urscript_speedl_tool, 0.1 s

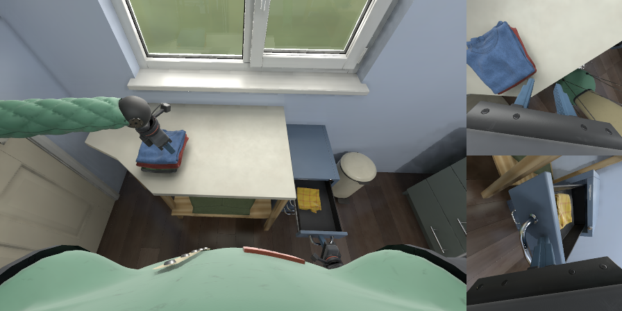R 439 1063 189, 3 57 82, 2 -82 57, 0. L -242 612 429, 16 98 12, 68 -2 -73, 40. Base. Head 0 57. Camera 1639, 0 84 54, 100 0 0

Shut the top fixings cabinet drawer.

speedl(in_tool([0.005, 0.074, 0.106, 0.00, 0.00, 0.00]), a=5) # right
rq_move(255) # right
speedl(in_tool([0.000, 0.000, 0.000, 0.00, 0.00, 0.00]), a=5) # left
rq_move(162) # left
set_base([0.000, 0.000, 0.00])
set_head([0.00, 0.00])
